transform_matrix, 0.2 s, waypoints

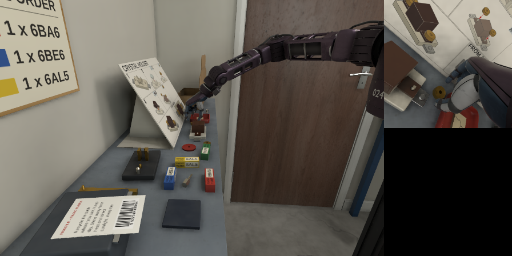R 570 -348 29, 0 0 -100, 100 -1 0, 22, tips 13 16 104, 13 63 105, 5 36 63, -8 34 56, -18 33 51. Base. Camera 511 456 310, 7 -93 -37, -100 -8 0
matrix: 0.007 1.000 0.005 0.570 1.000 -0.007 -0.001 -0.348 -0.001 0.005 -1.000 0.029; gripper: 0.022; thumb: 0.013 0.016 0.104; index: 0.013 0.063 0.105; middle: 0.005 0.036 0.063; ring: -0.008 0.034 0.056; little: -0.018 0.033 0.051
base: 0.000 0.000 0.000

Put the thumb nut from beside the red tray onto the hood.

matrix: 0.008 1.000 0.004 0.570 1.000 -0.008 0.000 -0.348 0.000 0.004 -1.000 0.016; gripper: 0.018; thumb: 0.013 0.021 0.105; index: 0.013 0.059 0.105; middle: 0.005 0.036 0.062; ring: -0.008 0.034 0.055; little: -0.017 0.033 0.050
